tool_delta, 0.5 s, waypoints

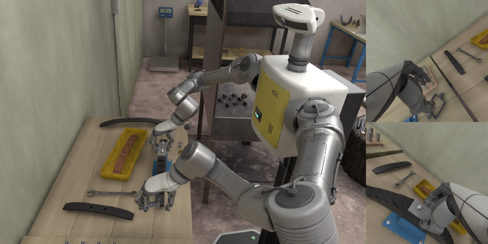R -54 801 1087, 0 100 0, -100 0 -3, 32, tips 14 26 134, 25 73 135, 7 73 135, -12 73 132. L -46 705 658, 0 100 0, 100 0 2, 50, tips 13 -17 134, 26 -84 135, 7 -84 135, -11 -44 72. Base. Camera 939, 3 52 86, 100 -5 0

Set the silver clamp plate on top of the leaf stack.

R500500500500500500505t500496500i500505500m500504500r500504500 L500500500t499501500i500499500m500499500r500500500 B500500500
